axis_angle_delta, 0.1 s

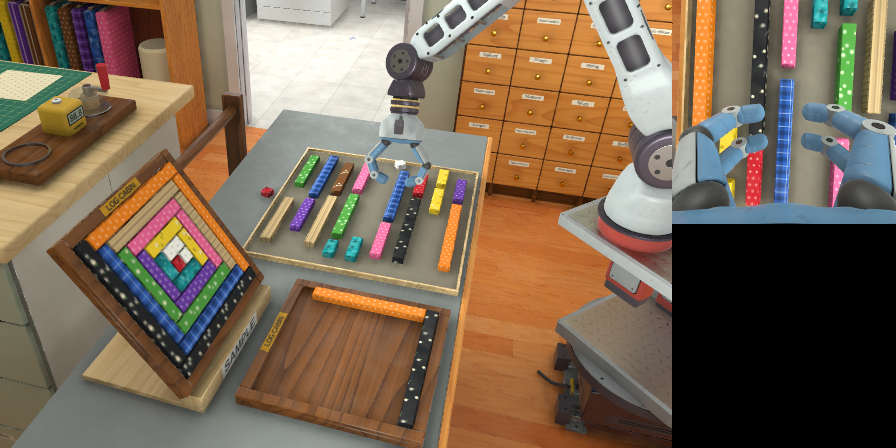R 757 -285 60, 28 33 -90, 76 -65 0, 37, tips 18 -27 131, 18 26 131, -18 26 130, -18 -27 130. Base. Camera 1444 629 758, -42 -70 -58, -87 50 2

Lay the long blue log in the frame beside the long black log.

position: -0.8 -1.0 -0.7; rotation: 0.00 0.00 -1.00 3.0; gripper: 3.7; thumb: 0.0 0.0 0.0; index: 0.0 0.0 0.0; middle: 0.0 0.0 0.0; ring: 0.0 0.0 0.0
